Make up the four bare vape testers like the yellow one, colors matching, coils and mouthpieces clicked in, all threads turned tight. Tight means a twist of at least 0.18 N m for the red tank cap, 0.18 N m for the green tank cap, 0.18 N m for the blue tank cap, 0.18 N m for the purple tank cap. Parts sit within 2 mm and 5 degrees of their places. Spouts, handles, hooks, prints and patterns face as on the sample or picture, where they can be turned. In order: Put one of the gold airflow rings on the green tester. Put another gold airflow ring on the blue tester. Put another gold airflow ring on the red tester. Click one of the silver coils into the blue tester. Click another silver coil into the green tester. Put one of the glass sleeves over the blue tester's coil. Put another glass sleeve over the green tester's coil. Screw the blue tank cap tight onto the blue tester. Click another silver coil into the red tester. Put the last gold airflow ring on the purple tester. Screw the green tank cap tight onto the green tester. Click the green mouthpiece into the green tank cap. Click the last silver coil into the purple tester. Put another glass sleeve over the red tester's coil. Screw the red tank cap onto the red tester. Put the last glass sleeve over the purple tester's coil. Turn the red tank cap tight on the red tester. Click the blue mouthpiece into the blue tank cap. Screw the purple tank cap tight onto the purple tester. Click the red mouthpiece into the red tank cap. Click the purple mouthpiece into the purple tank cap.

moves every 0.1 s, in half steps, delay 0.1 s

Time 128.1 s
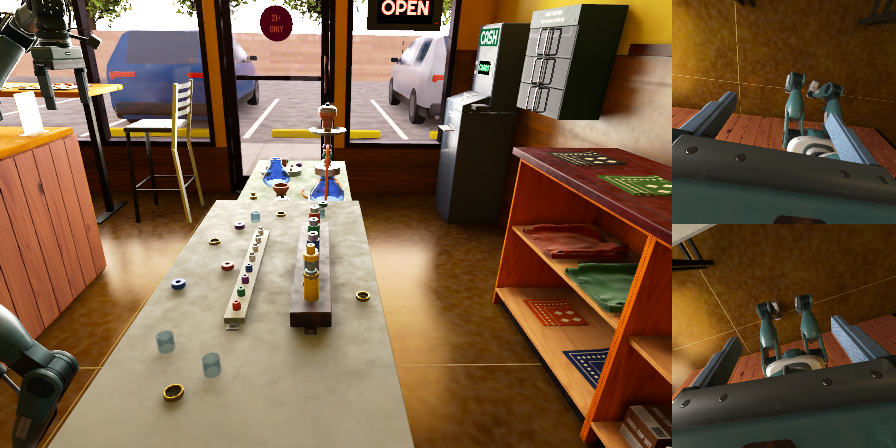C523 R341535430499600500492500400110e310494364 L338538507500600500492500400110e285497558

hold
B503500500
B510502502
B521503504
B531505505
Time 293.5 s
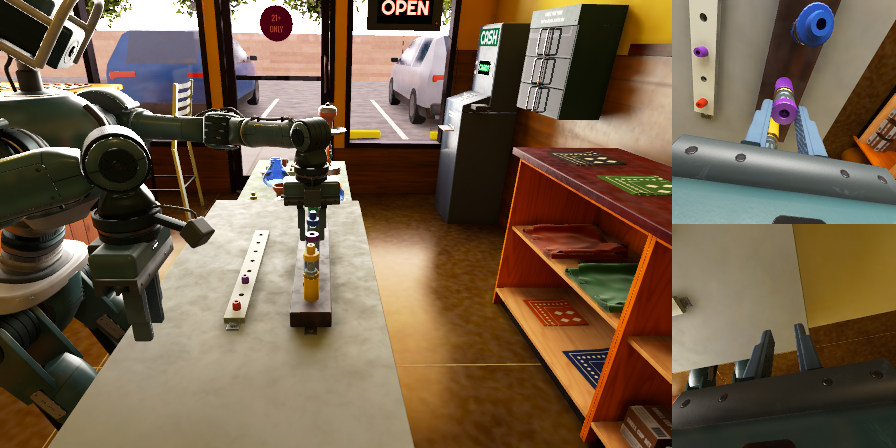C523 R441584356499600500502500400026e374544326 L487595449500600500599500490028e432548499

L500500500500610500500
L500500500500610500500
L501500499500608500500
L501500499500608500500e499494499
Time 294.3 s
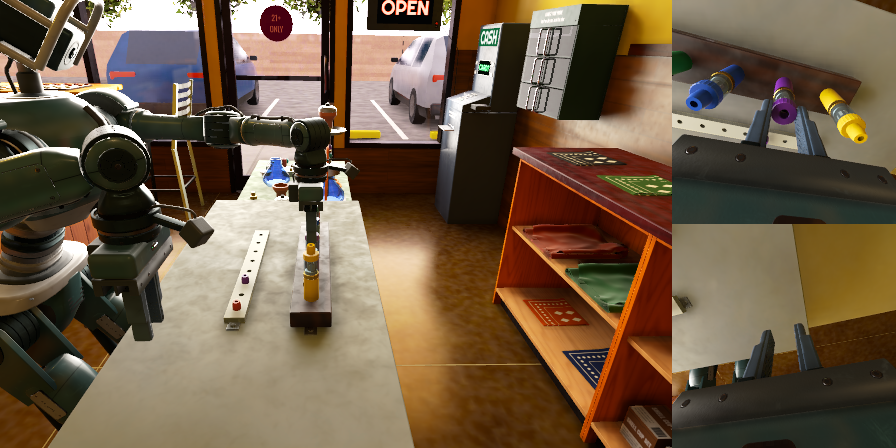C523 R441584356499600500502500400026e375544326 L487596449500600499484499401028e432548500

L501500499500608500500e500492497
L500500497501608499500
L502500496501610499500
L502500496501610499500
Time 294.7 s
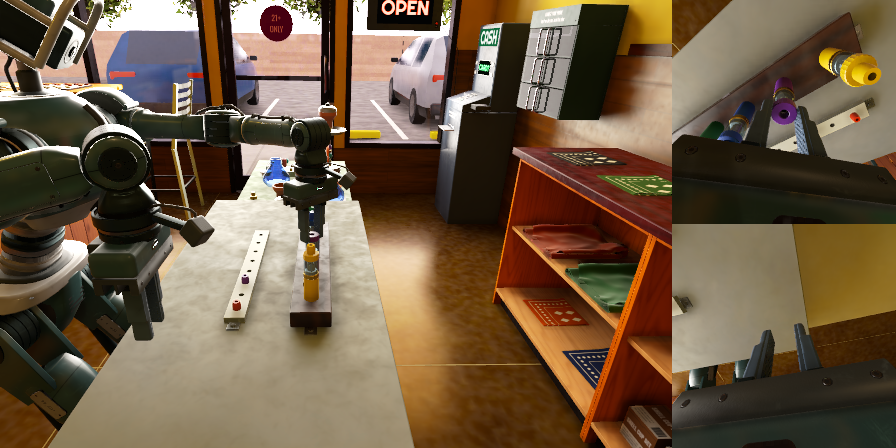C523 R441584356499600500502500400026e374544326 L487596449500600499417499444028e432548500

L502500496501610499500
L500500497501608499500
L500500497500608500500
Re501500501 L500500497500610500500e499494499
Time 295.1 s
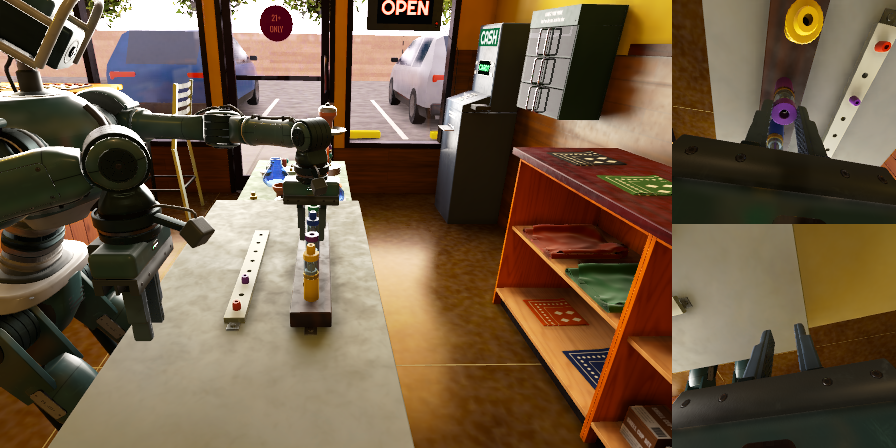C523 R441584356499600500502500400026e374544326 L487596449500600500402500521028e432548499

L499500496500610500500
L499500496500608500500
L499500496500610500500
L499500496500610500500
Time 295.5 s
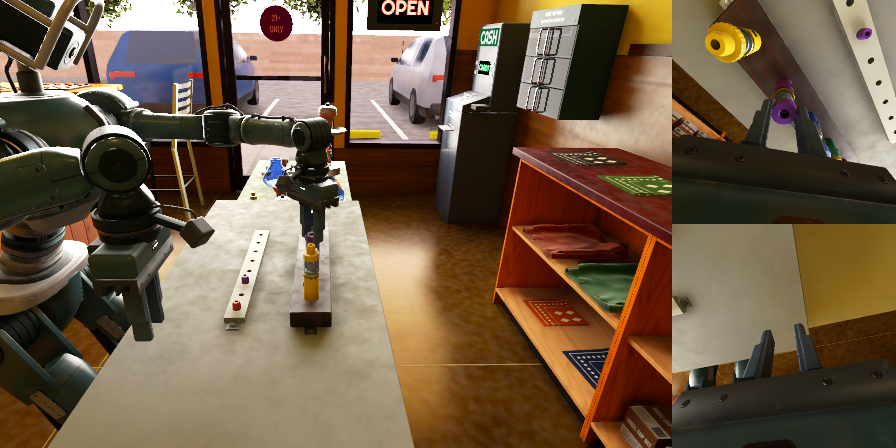C523 R441584356499600500502500400026e374544326 L487596449500600500448500586028e432547499

L499500496500610500500e497496503
Re501506499 L499500499500610500500
L499500499500604500500
L500500497500566500500
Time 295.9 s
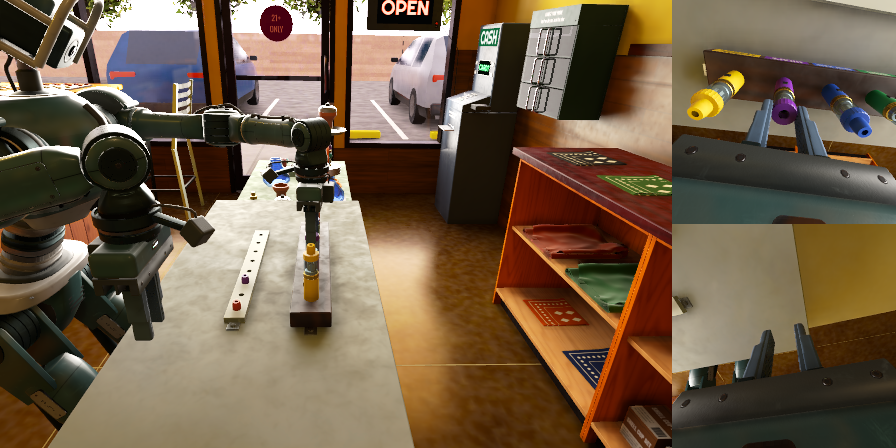C523 R441584356499600500502500400026e375545326 L487596449500600500526500597028e432547499

hold
hold
hold
L499500499500508500512
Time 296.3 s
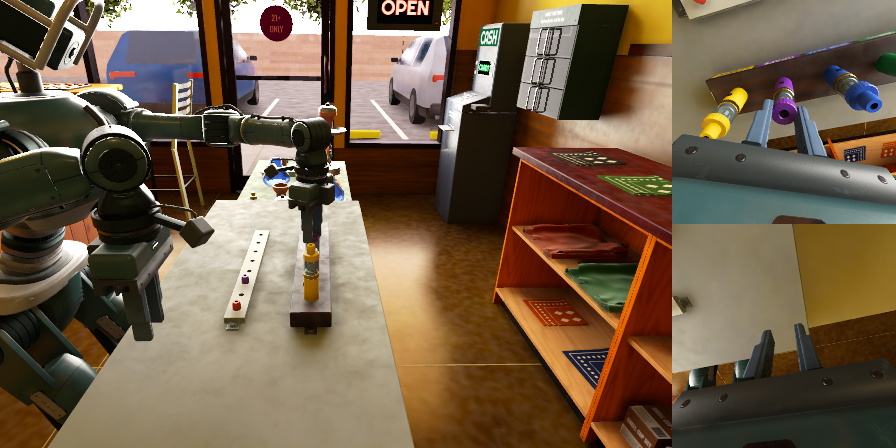C523 R441584356499600500502500400026e375545326 L487596449500600500542500591027e432547499

hold
hold
hold
L501494501500492500500
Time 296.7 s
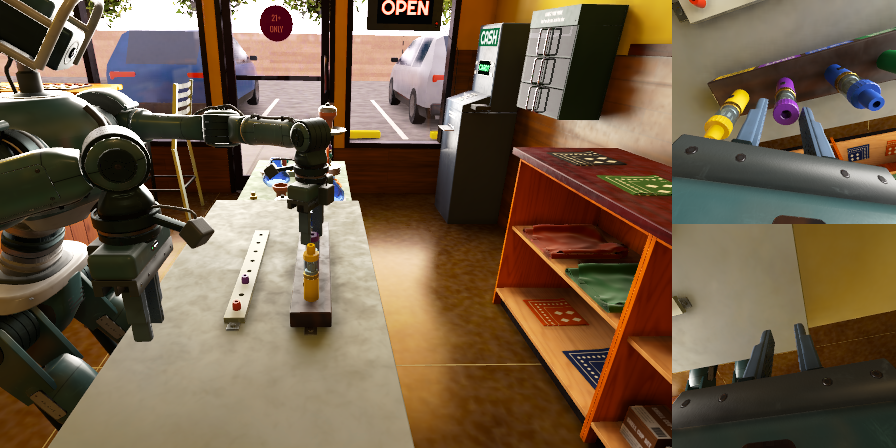C523 R441584356499600500502500400026e375545326 L487596449500600500545500590039e432547499

L501480501500478500500
L492470494500470500500
L475468485500466500500e501478510
L456482473500466500491
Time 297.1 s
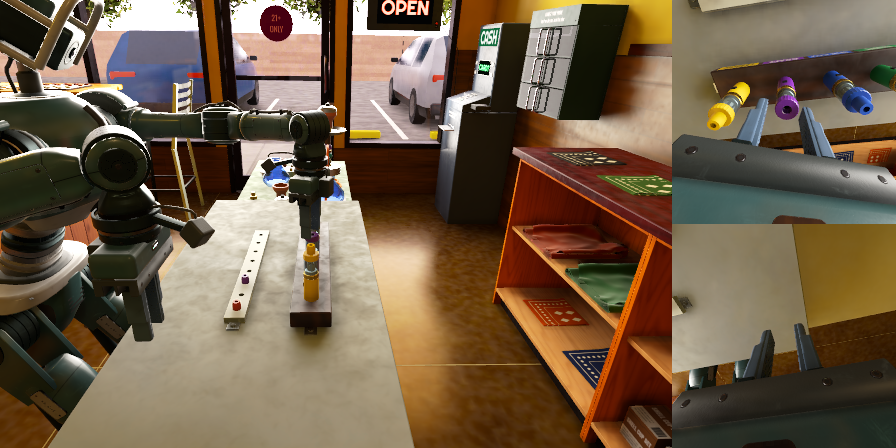C523 R441584356499600500502500400026e375544326 L485590447500600500526500597039e432544500

L436508461500466500500
L424534450500466500500
L421548447500466500500
L423556449500466500500
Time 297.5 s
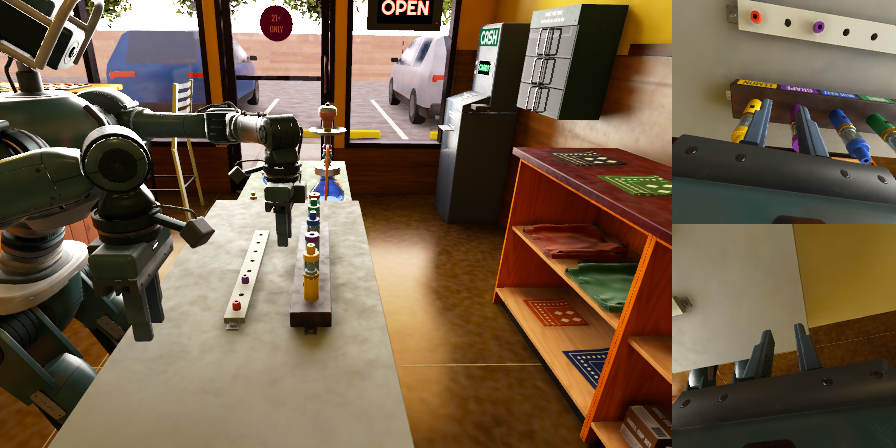C523 R441584356499600500502500400026e375544326 L469596437500600500501500600030e432548502

L426560452499466501500
L430560456499466501500e496534487
L436562461500464500500e495528480
L452556468500464500500
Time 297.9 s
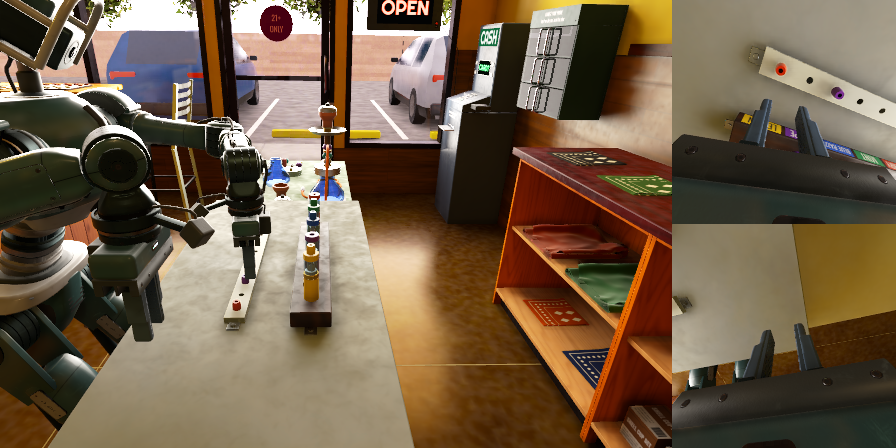C523 R441584356499600500502500400026e375545326 L454609428500600500475500597030e431556499

L471542480499466501500
L488524492499474501500
L496510498500488500500
hold
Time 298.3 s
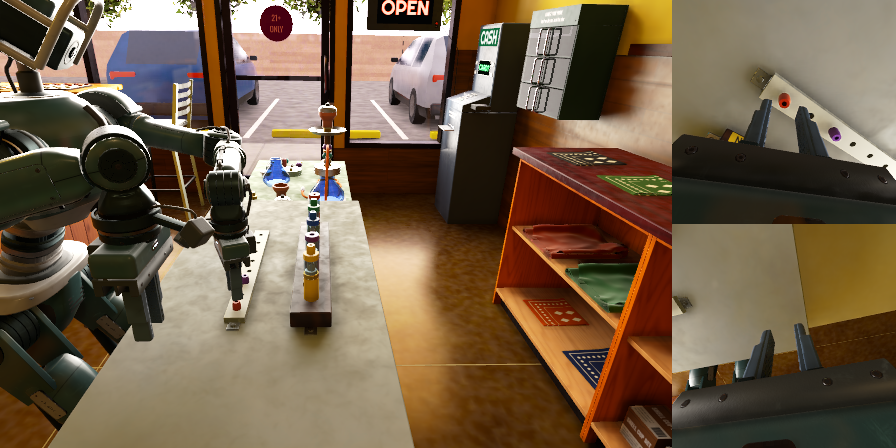C523 R441584356499600500502500400026e375544326 L450615425500600499457501590030e431560498

hold
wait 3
L503498500
hold
hold
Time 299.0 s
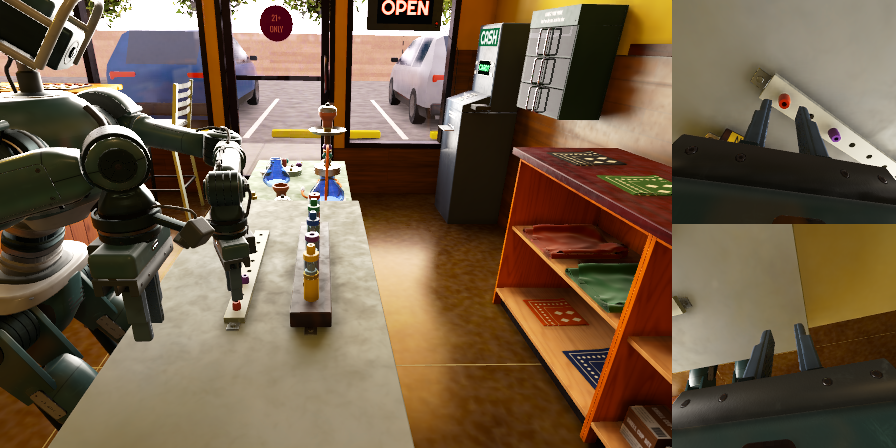C523 R441584356499600500502500400026e375544326 L450615425500600500458500591030e431559498

hold
L500510500
L500522500
L500532500
L500534500
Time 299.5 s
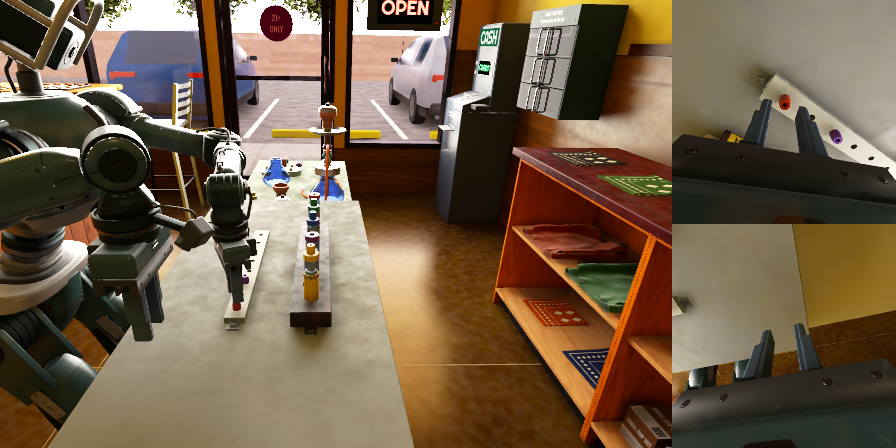C523 R441584356499600500502500400026e375544326 L450618425500600500458500591030e430562498

L500528500
L500518500
hold
L500502500
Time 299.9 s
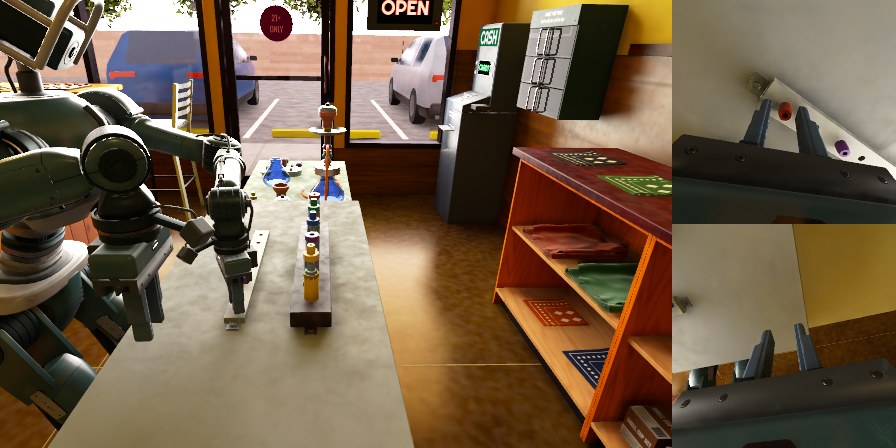C523 R441584356499600500502500400026e375544326 L450623425500600500458500591030e430564497

L500500500500500500469
hold
hold
hold
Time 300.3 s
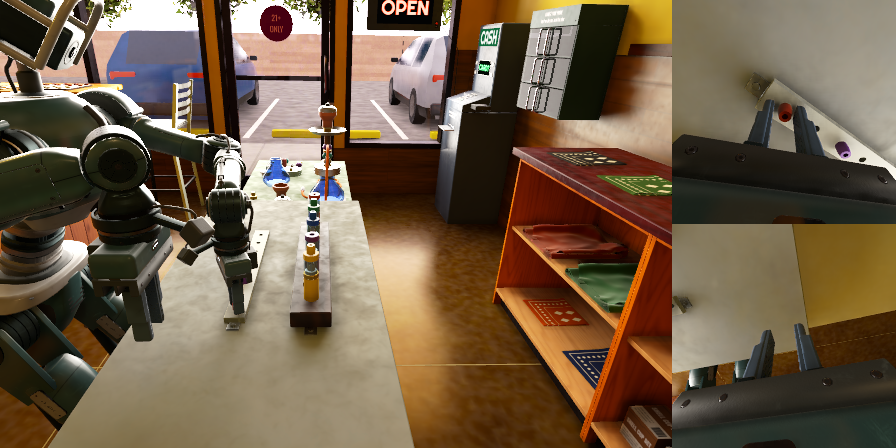C523 R441584356499600500502500400026e375544326 L450623425500600500458500591017e430564497

hold
hold
R500500503500500500505 L499498499500498500500
R500504511 L499486499500486500500
R502508526 L500470503500472500500
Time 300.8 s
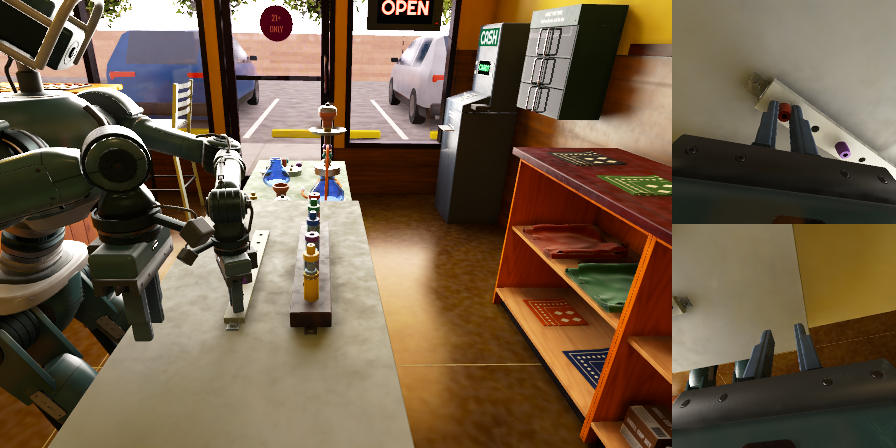C523 R441584356499600500502500400031e375544326 L450623425500600500456500590015e430563497

R505516547 L508452520499466501500
R506522568 L517442542499464501500
R507526584 L527440565500464500500e515466560
R508528591 L532442579501466501500
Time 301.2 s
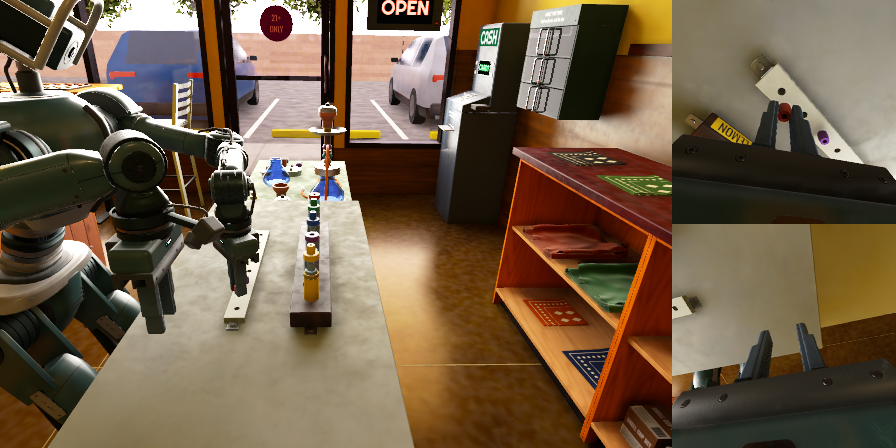C523 R442588368499600500502500400031e382542328 L453612431500600499435501576015e432558506

R508530594 L535446588501466501500
R509530592e564480531 L536452589500466500500
R509530592e568484535 L536456592500466500500
R508528594e569490540 L536458592501466501500
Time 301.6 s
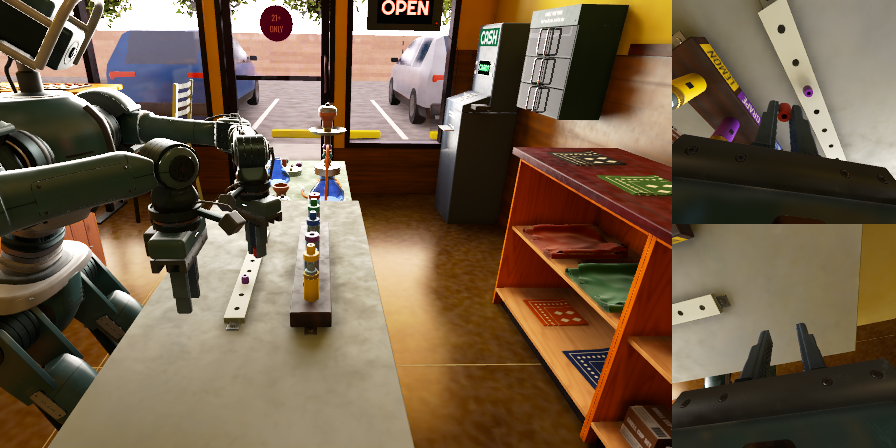C523 R444595388499600499502499400031e396539334 L460601450500600499417501556015e433553522

R508530594e572492548 L537460594501466501500
R509530592e569496551 L537464594500466500500
R508530594e570494561 L539464595501466499500
R508530594 L537468596501466499500
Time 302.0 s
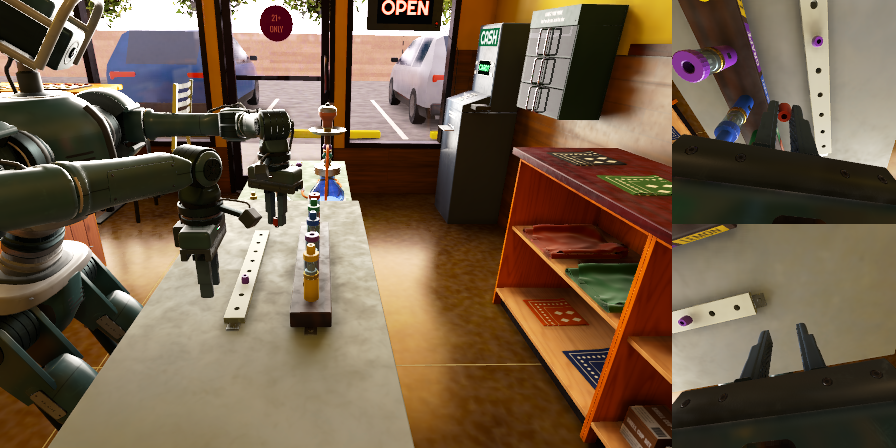C523 R446601408499600499502499400031e412538346 L468592471500600499406500533015e431550537

R509530592 L537470596500464500500
R508530594 L540472596500464500500
R508530594 L538476598501466501500
R508530591 L538480598501466501500e480484540
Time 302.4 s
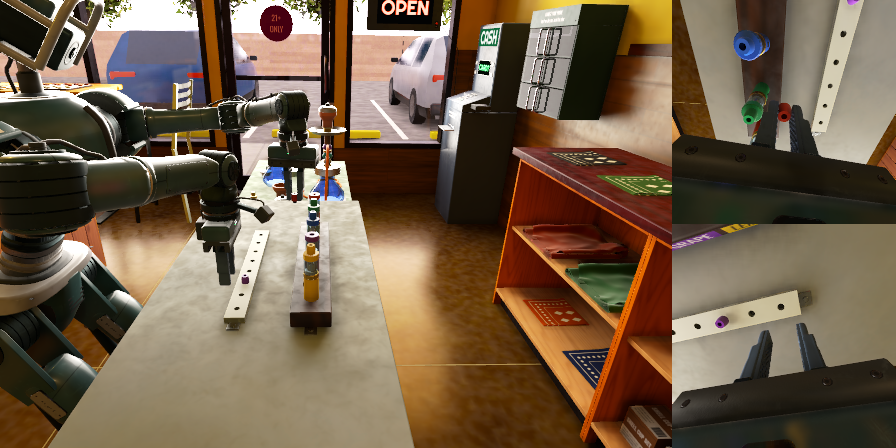C523 R448608429499600499502499400031e425539363 L477586492500600499400500507015e427547547

R508528585 L537490594500466500500
R505524577 L535500585501466499500
R505516555 L523512558501466499500
R503510533 L512518530500468500500
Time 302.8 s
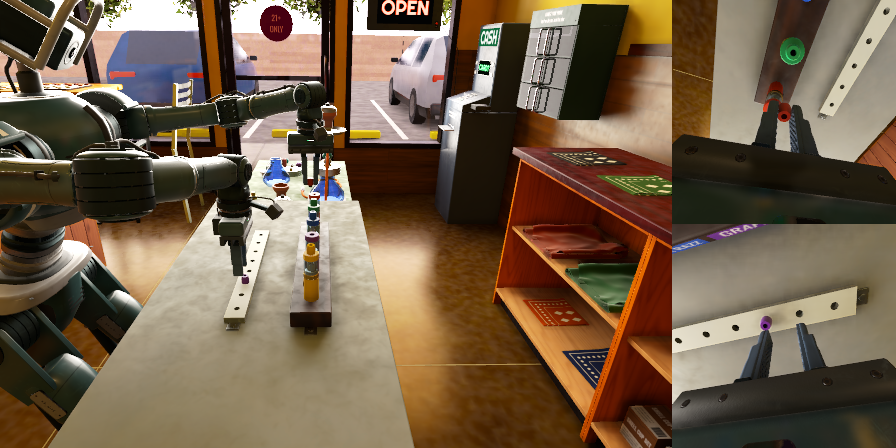C523 R450614446499600498502498400031e433543377 L484584511500600500402500481015e424546553

R502504514 L504514510500480500500
hold
R500500500 L500500500
hold
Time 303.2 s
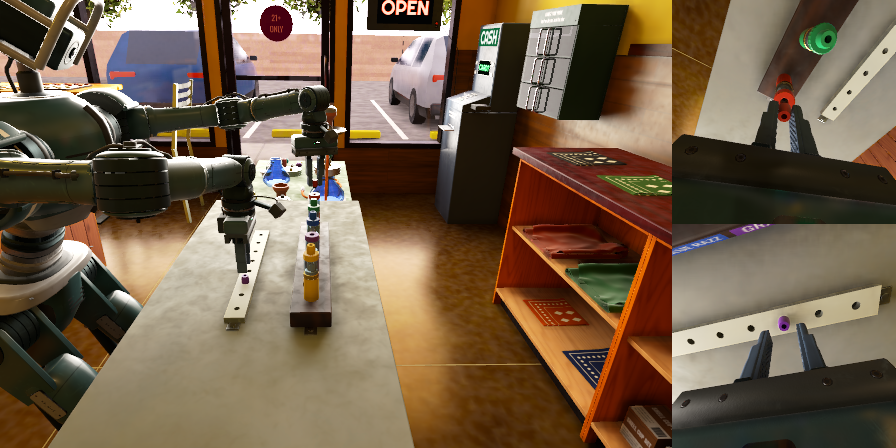C523 R450614449500600499502499400031e433543379 L485587513500600499405500470015e424547554

hold
hold
hold
R500500497
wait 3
R501510501 L500508500
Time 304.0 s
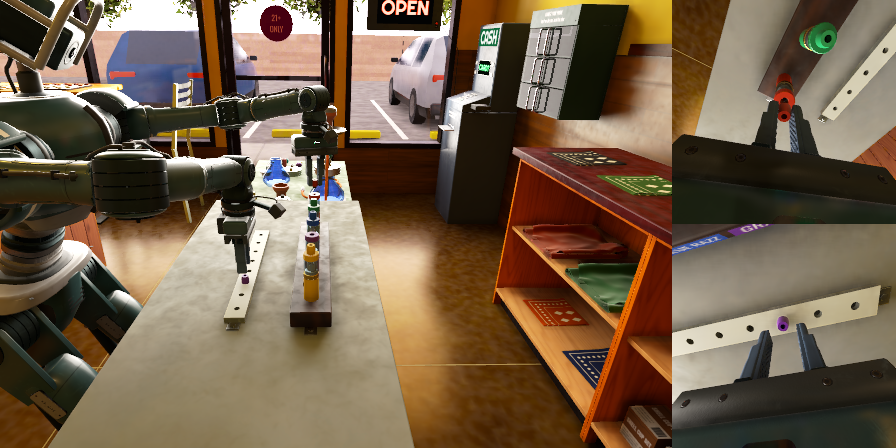C523 R450614449500600499502499400031e433543379 L485587513500600499405500470015e424547554

R501522501 L500514500
R500532500 L501518501
R500536500e503512506 L499518501
R500528500 L499518501
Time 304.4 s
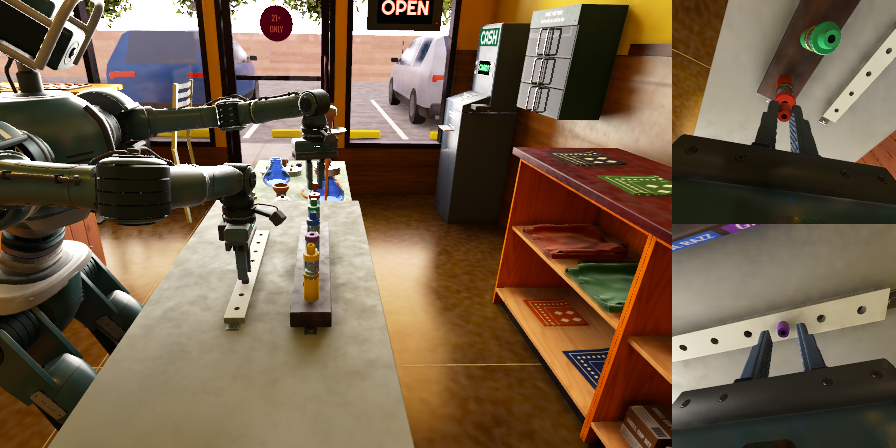C523 R451621449500600499502499400031e434546380 L485590513500600499405500470015e424549554

R499518501500500500469 L500518500
R499510501 L500522500
L501528499
L501536499
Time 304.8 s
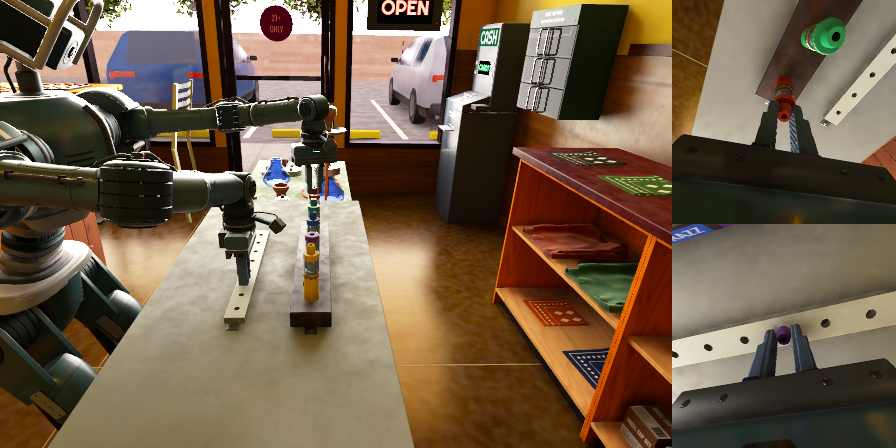C523 R450623449500600499502499400016e434547380 L485592514501600499405500470015e423550555

L501542499
L503546500
L503548500
L503538500
L501528499
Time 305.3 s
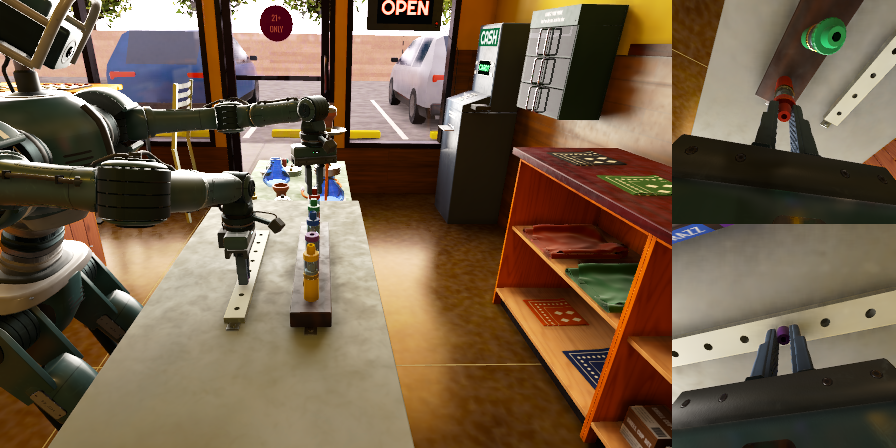C523 R450623449500600499502499400015e434547380 L485592514501600499405501470015e424551554

L501516499
L501504499
L501502499
hold
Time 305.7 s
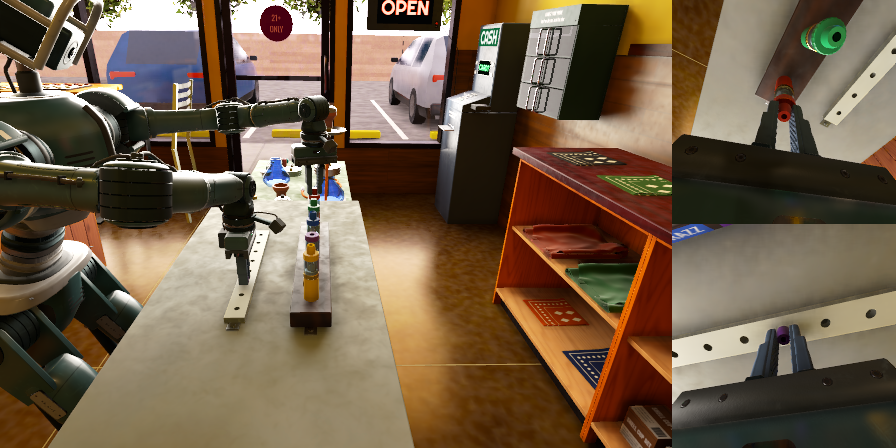C523 R450623449500600499502499400015e434547380 L485592514500600500405500470015e424551554

hold
L501502499500500500510
hold
hold
